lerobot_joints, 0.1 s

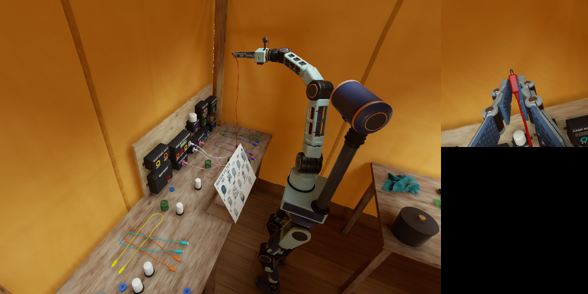R joints 71 15 24 72 69 49 -77, 590 -377 780, 99 -1 -14, -1 -100 0, 12. Torso joints 426. Base. Camera 139 996 1184, 28 -74 -61, -92 -39 5
{"j1.pos": 70.6, "j2.pos": 15.2, "j3.pos": 23.7, "j4.pos": 71.8, "j5.pos": 69.2, "j6.pos": 48.8, "j7.pos": -77.3, "grip.pos": 9, "t1.pos": 426.3, "forward.pos": 0.0, "left.pos": 0.0, "turn_left.pos": 0.0}

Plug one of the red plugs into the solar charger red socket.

{"j1.pos": 70.6, "j2.pos": 15.1, "j3.pos": 23.7, "j4.pos": 71.9, "j5.pos": 69.2, "j6.pos": 48.7, "j7.pos": -77.3, "grip.pos": 0, "t1.pos": 426.3, "forward.pos": -0.1, "left.pos": 0.2, "turn_left.pos": 0.0}
